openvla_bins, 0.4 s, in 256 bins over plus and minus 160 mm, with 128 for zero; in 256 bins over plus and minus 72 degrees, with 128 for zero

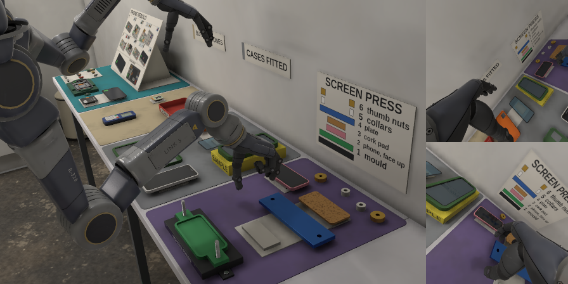R 97 84 1044, 8 90 43, 88 -26 39, 68, tips 15 5 125, 24 88 126, 6 88 125, -10 40 66, -21 39 60. L -68 -261 1221, 9 90 43, -99 14 -8, 96, tips 15 12 123, 21 -106 124, 4 -106 125, -13 -107 122, -28 -104 102. Base. Camera 610, -9 -89 -44

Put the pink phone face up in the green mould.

177 101 174 128 127 127 180 128 128 128 128 128 128 128 128 128 128 128 128 128 128 128 128 128 128 128 128 128 255 128 128 128 128 128 128 128 128 128 128 128 128 128 128 128 128 128 128
